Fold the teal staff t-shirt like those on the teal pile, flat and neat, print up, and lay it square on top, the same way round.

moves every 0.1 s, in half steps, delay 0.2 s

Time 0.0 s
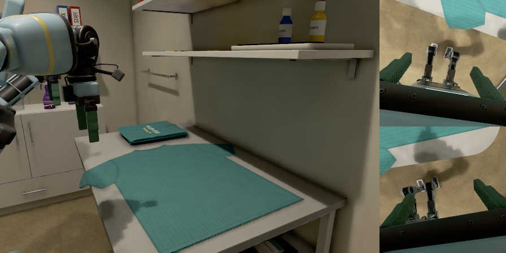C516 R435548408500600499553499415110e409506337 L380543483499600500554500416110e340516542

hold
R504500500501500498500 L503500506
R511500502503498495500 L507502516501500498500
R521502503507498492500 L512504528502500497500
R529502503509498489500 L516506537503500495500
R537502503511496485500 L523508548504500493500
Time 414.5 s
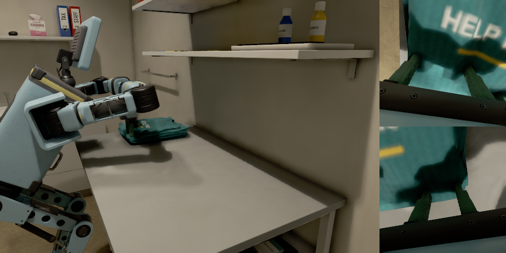C516 R423601574500600501546501411044e456543504 L415602616500600500546500411084e361550671

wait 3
R500498500 L499496502
R500484500 L499482502
R503466499 L499464502
R501448498 L497446501
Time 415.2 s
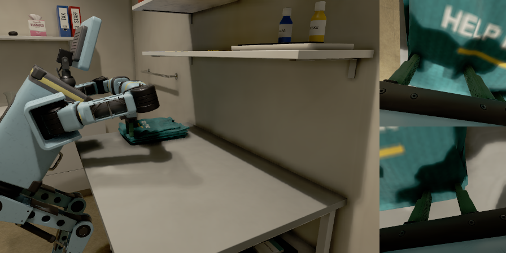C516 R423601574500600501546500411044e456543504 L414601616500600500546500411084e361550671

R501438498501500498500 L493436500502500497500
R504440498502500497500 L492440502
R503462499 L495462501501500498500
R502488501
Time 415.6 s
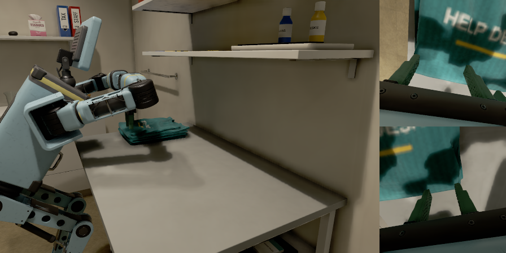C516 R424589574501600501546500411044e455538503 L413590616501600501546500411083e360545671

hold
hold
R503472499502500497540 L489474503502500497527
R506444497503500495540 L479446504503500495500
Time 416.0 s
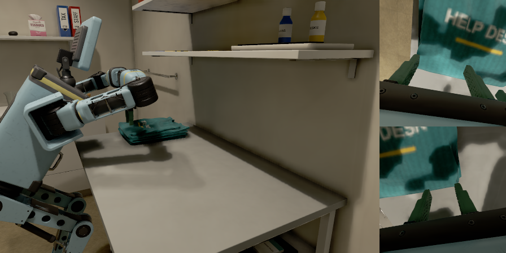C516 R424586574501600501546500411044e454536503 L413587616502600501546500411083e360543671

R507432495504500493540 L474434506504500493500
R508434498504500493540 L474436506506500494500
R508436498504500493538 L478436506506500494500
R508436498504500493500 L480436502504500493500
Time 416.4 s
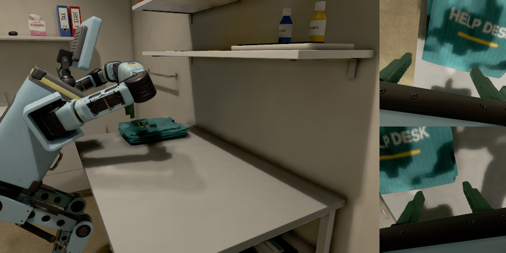C516 R425575573505600504546501411079e453531501 L409576617506600503546500411110e357538671

R509438496505500491500 L482440503504500493500
R506444497505500491500 L482444503504500493500
R505456499 L486456504503500495500
R503470499502500497500 L492472502504500498500
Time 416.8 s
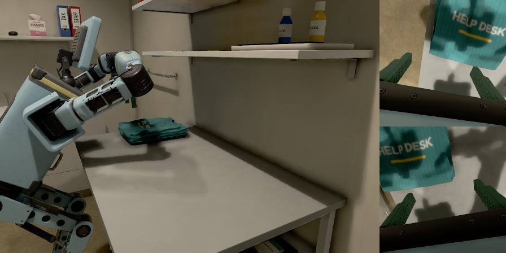C516 R427561572511599507546501411110e450525500 L405562618511599507546501411110e353531671

R503486499 L497486501
hold
hold
hold
